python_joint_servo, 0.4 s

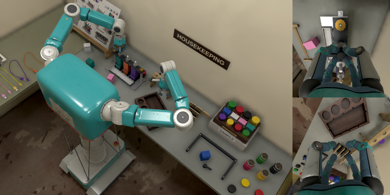R joints 73 82 -50 123 106 -99 66, 365 -319 271, 1 -1 -100, 99 -10 1, 35, tips 0 -24 123, 24 0 123, 0 24 123, -24 0 123. L joints 98 49 -90 94 -77 77 107, 488 161 183, 1 0 -100, 71 70 1, 15, tips 0 14 123, 14 0 122, 0 -14 123, -14 0 122. Torso joints 429. Base. Camera -421 -791 1545, 44 34 -83, 65 -76 4
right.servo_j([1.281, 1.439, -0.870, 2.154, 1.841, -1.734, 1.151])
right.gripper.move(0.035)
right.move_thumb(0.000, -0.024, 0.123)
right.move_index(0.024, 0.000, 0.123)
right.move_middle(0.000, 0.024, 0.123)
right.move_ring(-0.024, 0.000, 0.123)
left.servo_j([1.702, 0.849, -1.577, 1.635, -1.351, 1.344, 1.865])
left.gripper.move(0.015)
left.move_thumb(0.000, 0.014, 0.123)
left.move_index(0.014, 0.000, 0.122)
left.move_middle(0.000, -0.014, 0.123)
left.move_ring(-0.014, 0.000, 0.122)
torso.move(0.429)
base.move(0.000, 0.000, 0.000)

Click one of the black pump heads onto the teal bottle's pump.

right.move_thumb(0.000, -0.025, 0.123)
left.servo_j([1.704, 0.848, -1.576, 1.634, -1.344, 1.353, 1.856])
left.gripper.move(0.000)
left.move_thumb(0.000, 0.008, 0.120)
left.move_index(0.004, 0.000, 0.119)
left.move_middle(0.000, -0.005, 0.119)
left.move_ring(-0.005, 0.000, 0.118)
base.move(0.000, 0.000, -0.001)
